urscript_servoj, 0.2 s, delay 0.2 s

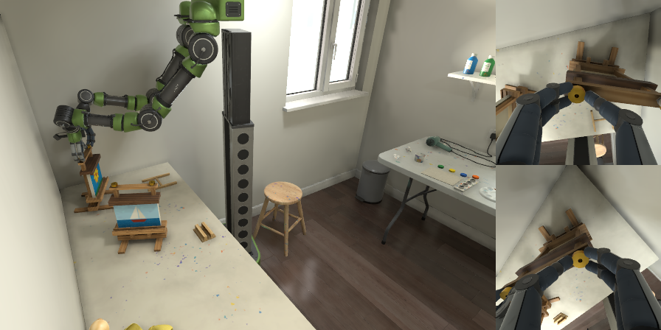R joints -10 29 75 31 -79 128, 662 -60 302, 0 -1 -100, -46 -89 1, 16, tips 0 -16 144, 12 17 147, -12 17 146. L joints -7 35 65 39 -93 101, 668 85 300, 0 1 -100, -1 -100 -1, 16, tips 0 17 144, 12 -17 146, -12 -16 146. Torso joints 810. Base. Camera 284 1533 955, -26 -84 -47, -96 28 1
servoj([-0.1796, 0.5025, 1.3106, 0.5424, -1.3751, 2.2373]) # right
rq_move(223) # right
set_thumb([0.000, -0.016, 0.144]) # right
set_index([0.012, 0.017, 0.147]) # right
set_middle([-0.012, 0.017, 0.146]) # right
servoj([-0.1167, 0.6031, 1.1388, 0.6823, -1.6295, 1.7596]) # left
rq_move(223) # left
set_thumb([0.000, 0.017, 0.144]) # left
set_index([0.012, -0.017, 0.146]) # left
set_middle([-0.012, -0.016, 0.146]) # left
set_torso([0.810])
set_base([0.000, 0.000, 0.0000])

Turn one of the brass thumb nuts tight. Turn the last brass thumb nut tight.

servoj([-0.2378, 0.4297, 1.4245, 0.1785, -1.1711, 2.8770]) # right
rq_move(254) # right
set_thumb([0.000, -0.009, 0.142]) # right
set_index([0.012, 0.009, 0.144]) # right
set_middle([-0.012, 0.008, 0.144]) # right
servoj([-0.1227, 0.7571, 0.8667, 0.6466, -1.9234, 1.2015]) # left
rq_move(252) # left
set_thumb([0.000, 0.010, 0.142]) # left
set_index([0.012, -0.008, 0.143]) # left
set_middle([-0.012, -0.009, 0.144]) # left
